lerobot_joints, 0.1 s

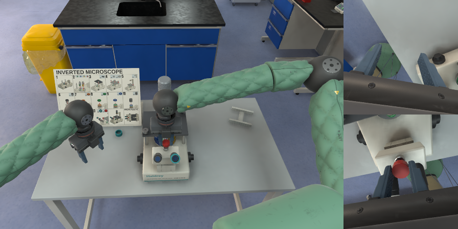R joints 116 11 -100 111 -68 78 95, 561 184 214, 0 0 -100, -1 -100 0, 29. L joints -23 98 36 129 103 -95 94, 527 462 204, 0 1 -100, 76 -65 0, 67. Torso joints 579. Camera -24 206 950, 71 -5 -71, -6 -100 2
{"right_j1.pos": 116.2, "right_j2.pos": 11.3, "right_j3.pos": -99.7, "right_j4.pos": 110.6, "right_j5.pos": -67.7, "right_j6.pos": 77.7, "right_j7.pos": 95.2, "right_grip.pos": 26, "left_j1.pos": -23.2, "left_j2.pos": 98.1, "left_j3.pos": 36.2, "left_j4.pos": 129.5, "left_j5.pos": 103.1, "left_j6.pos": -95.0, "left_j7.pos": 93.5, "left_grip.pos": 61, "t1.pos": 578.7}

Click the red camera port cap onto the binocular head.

{"right_j1.pos": 116.0, "right_j2.pos": 11.2, "right_j3.pos": -99.9, "right_j4.pos": 110.5, "right_j5.pos": -67.9, "right_j6.pos": 77.5, "right_j7.pos": 95.2, "right_grip.pos": 16, "left_j1.pos": -23.3, "left_j2.pos": 98.2, "left_j3.pos": 36.2, "left_j4.pos": 129.4, "left_j5.pos": 103.1, "left_j6.pos": -94.9, "left_j7.pos": 93.6, "left_grip.pos": 61, "t1.pos": 578.6}
